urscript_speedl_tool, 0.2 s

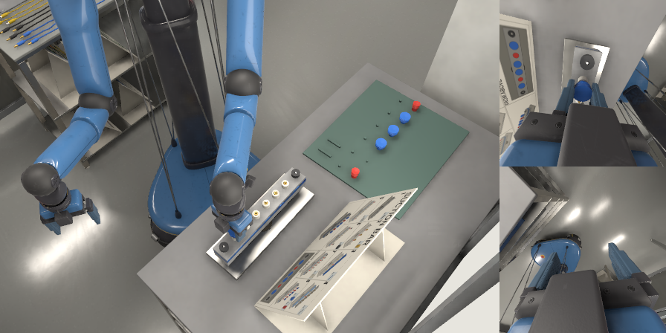R -500 1063 516, 0 100 0, -96 0 -27, 94. L -82 1080 493, 1 100 0, -74 0 67, 32. Base. Camera 1207, -3 84 54, 100 4 0

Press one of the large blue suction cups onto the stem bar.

speedl(in_tool([0.000, 0.000, 0.000, 0.00, 0.00, 0.00]), a=5) # right
rq_move(0) # right
speedl(in_tool([0.000, 0.000, 0.021, 0.00, 0.00, 0.00]), a=5) # left
rq_move(255) # left
set_base([0.000, 0.000, 0.00])
